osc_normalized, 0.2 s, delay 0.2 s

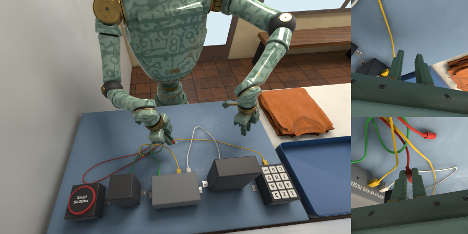R 501 -133 88, 16 33 -93, -89 46 1, 11. L 553 200 85, 26 15 -95, -48 88 1, 23. Base. Camera 830 -195 709, -57 16 -80, 29 96 -2

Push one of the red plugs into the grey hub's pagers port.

[0.042, -0.048, 0.002, 0.011, -0.008, -0.221, 1.00, 0.000, 0.000, 0.000, 0.000, 0.000, 0.000, 0.58, 0.000, 0.000, 0.000]
